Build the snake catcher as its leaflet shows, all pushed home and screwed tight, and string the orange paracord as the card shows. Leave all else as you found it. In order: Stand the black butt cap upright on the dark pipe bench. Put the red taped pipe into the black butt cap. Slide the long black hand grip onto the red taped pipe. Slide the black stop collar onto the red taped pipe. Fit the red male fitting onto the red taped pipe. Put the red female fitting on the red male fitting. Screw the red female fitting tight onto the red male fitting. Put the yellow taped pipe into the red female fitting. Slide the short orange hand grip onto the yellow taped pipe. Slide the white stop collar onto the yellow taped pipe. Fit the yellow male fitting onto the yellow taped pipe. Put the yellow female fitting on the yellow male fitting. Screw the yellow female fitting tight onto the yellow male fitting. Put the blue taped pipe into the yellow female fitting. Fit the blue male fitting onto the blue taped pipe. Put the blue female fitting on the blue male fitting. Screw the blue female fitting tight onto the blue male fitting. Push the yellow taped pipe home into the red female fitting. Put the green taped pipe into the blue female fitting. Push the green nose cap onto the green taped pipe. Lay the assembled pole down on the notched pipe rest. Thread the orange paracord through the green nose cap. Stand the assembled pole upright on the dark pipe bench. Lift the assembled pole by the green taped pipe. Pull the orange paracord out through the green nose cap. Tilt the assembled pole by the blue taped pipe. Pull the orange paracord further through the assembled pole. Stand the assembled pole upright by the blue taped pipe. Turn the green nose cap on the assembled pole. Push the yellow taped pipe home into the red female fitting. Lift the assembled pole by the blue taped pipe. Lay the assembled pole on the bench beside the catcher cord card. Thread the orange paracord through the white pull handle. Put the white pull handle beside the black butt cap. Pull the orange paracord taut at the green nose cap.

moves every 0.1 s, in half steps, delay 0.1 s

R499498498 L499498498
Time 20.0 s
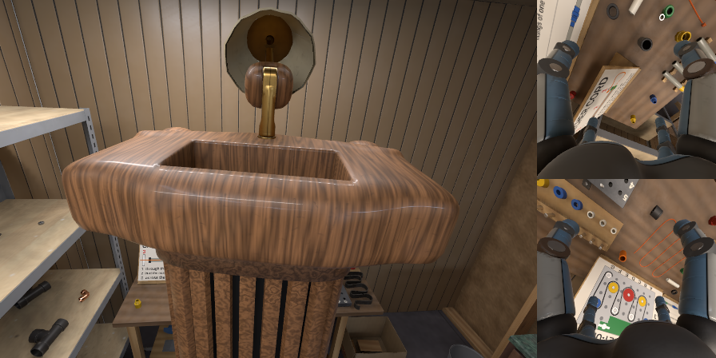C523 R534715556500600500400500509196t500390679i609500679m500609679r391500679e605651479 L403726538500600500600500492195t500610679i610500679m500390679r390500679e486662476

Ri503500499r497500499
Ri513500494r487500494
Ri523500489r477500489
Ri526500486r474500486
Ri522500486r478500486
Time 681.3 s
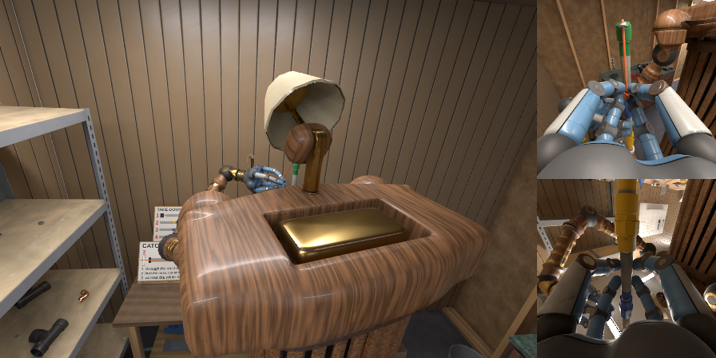C523 R535652501427499432549429449030t500475678i525500678m500524678r475499678e622707467 L520614508591497458467433434003t500515679i516501679m502492683r492502683e411669459

Lt500497499m498509496
Lt500509503i506499503m498496501r492498503
Lt500538510i550499510m498461509r443498509
Lt500568508i600499499m498422505r392498495
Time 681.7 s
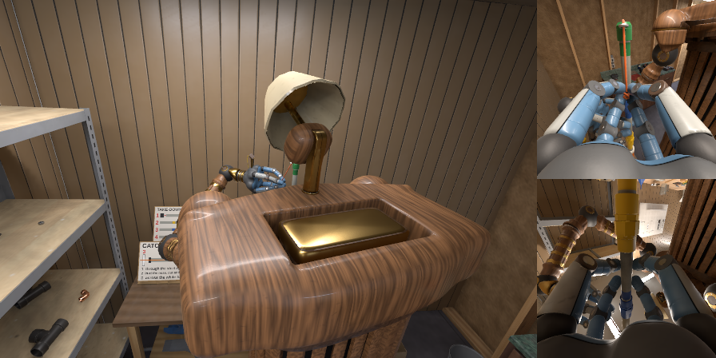C523 R535652501427499432549429449030t500475678i525500678m500524678r475499678e622707467 L520614508591497458467433434009t500519680i518500680m502490683r488502684e411669459

Lt500578498i613500481m499414497r378499474
Lt500557491i585500470m499430488r413500469
Lt500527493i539500479
Lt500510496i513500490r486500490
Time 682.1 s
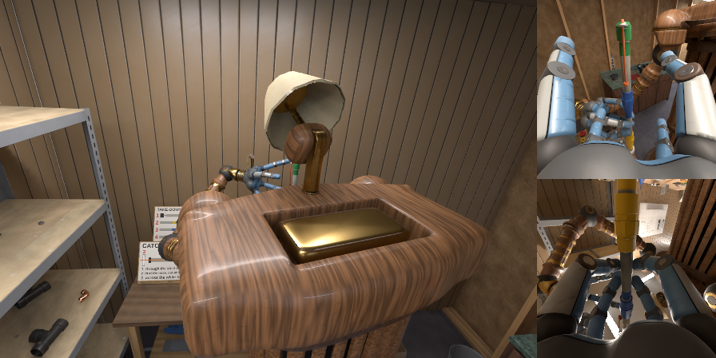C523 R535652501427499432549429449030t500475678i525500678m500524678r475499678e622707467 L520614508591497458467433434169t500597683i628500672m500409686r372500672e411669459

Lt500504499i506500495r493500494
Li506500494r495500495
L498498496t500495500i506500495m500502500
L498492496505502502500t500486499m500508500
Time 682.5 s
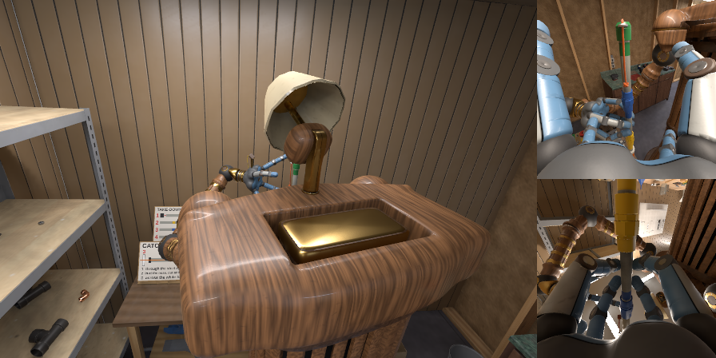C523 R535652501427499432549429449030t500475678i525500678m500524678r475499678e622707467 L520614508591497458467433434195t500608680i641500661m500391679r358500661e411669459

L497484497511504504500t500488499m500512500r496500496
L495472498517506510500t500492499m500511500
L493464499524506514500t500496500m500511500
L491458500529508516500t500496500m500511500e488416538
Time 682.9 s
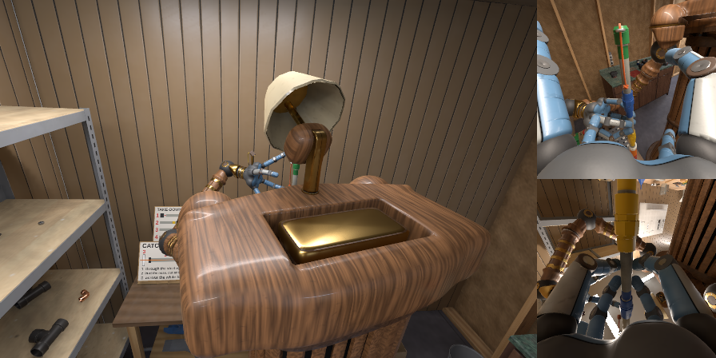C523 R535652501427499432549429449030t500475678i525500678m500524678r475499678e622707467 L520611508590504456468437430173t500595679i646500658m500402679r359500662e411663463

L491454500531510517500t500496500m500511500
L493452499533508516500t500494500m500511500
L494452496533508516500t500493500m500511500
L498452495532510518500t500492500m500511500
